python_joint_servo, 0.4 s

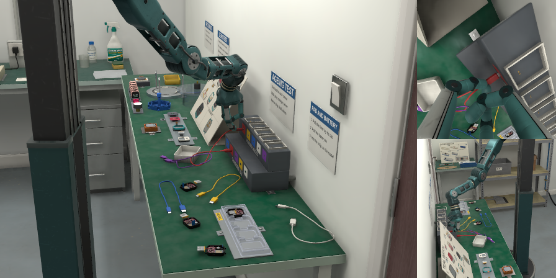R joints -48 37 47 30 -73 91, 411 405 116, 21 -5 -98, 59 -79 17, 7, tips 0 -8 146, -18 -11 99, -6 3 147. Torso joints 836. Base. Camera 293 -1477 775, 1 94 -35, 100 -1 1
arm.servo_j([-0.835, 0.641, 0.812, 0.526, -1.273, 1.592])
arm.gripper.move(0.007)
arm.move_thumb(0.000, -0.008, 0.146)
arm.move_index(-0.018, -0.011, 0.099)
arm.move_middle(-0.006, 0.003, 0.147)
torso.move(0.836)
base.move(0.000, 0.000, 0.000)

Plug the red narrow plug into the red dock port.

arm.servo_j([-0.819, 0.685, 0.733, 0.532, -1.241, 1.556])
arm.gripper.move(0.005)
arm.move_thumb(0.000, -0.001, 0.143)
arm.move_index(-0.019, -0.011, 0.099)
arm.move_middle(0.008, -0.005, 0.136)
